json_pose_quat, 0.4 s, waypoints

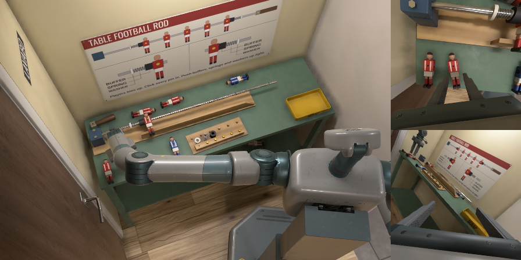R 344 -101 114, 60 79 -12, 73 -48 48, 128. L 217 827 62, 1 0 -100, 63 -77 1, 46. Base. Camera -482 414 1791, 46 5 -89, 10 -100 -1
{"right": {"position": [0.344, -0.101, 0.114], "rotation": [0.138, -0.566, -0.490, -0.649], "gripper": 0.128}, "left": {"position": [0.217, 0.827, 0.062], "rotation": [0.001, 0.942, 0.336, 0.004], "gripper": 0.046}, "base": [0.000, 0.000, 0.000]}

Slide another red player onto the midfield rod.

{"right": {"rotation": [0.139, -0.566, -0.489, -0.649]}, "left": {"position": [0.212, 0.828, 0.051], "rotation": [0.001, 0.941, 0.339, -0.001]}}
